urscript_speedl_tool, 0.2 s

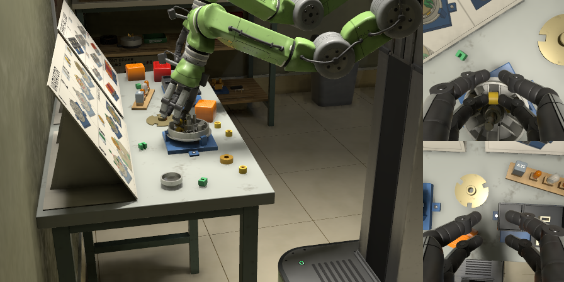R -80 464 1595, -33 94 -9, -26 0 97, 30, tips 18 -23 146, 18 23 147, -18 23 146, -18 -23 147. L -103 535 1378, -37 93 -3, 32 16 93, 10, tips 18 13 147, 18 -12 146, -18 -13 146, -18 14 146. Base. Camera 605, 0 40 91, 100 1 0

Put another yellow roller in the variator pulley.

speedl(in_tool([0.000, 0.000, 0.000, 0.00, 0.00, 0.00]), a=5) # right
rq_move(195) # right
set_thumb([0.000, 0.000, 0.000]) # right
set_index([0.000, 0.000, 0.000]) # right
set_middle([0.000, 0.000, 0.000]) # right
set_ring([0.000, 0.000, 0.000]) # right
speedl(in_tool([-0.006, 0.011, 0.011, 0.00, 0.00, 0.00]), a=5) # left
rq_move(235) # left
set_thumb([0.000, 0.000, 0.000]) # left
set_index([0.000, 0.000, 0.000]) # left
set_middle([0.000, 0.000, 0.000]) # left
set_ring([0.000, 0.000, 0.000]) # left
set_base([0.000, 0.000, 0.00])
